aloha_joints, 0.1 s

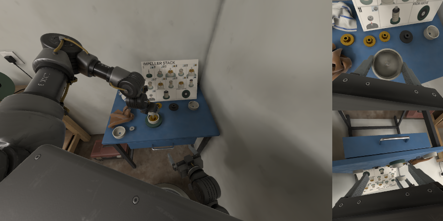R joints -24 -1 -32 130 -5 -49 -13, 346 19 870, 67 57 -47, -65 76 0, 110. L joints 99 37 -120 126 -60 -40 -10, 526 245 935, 54 -2 -84, -4 -100 0, 76. Torso joints 764. Base. Head 18 50. Camera 123 24 1456, 61 20 -77, 31 -95 0
[1.735, 0.647, -2.101, 2.192, -1.046, -0.704, -0.174, 0.69, -0.424, -0.010, -0.559, 2.273, -0.087, -0.857, -0.221, 1.00, 0.764, 0.000, 0.000, 0.000, 0.313, 0.874]

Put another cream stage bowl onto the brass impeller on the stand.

[1.718, 0.648, -2.102, 2.183, -1.035, -0.717, -0.188, 0.64, -0.424, -0.009, -0.559, 2.273, -0.087, -0.857, -0.220, 1.00, 0.764, 0.000, 0.000, 0.000, 0.314, 0.873]
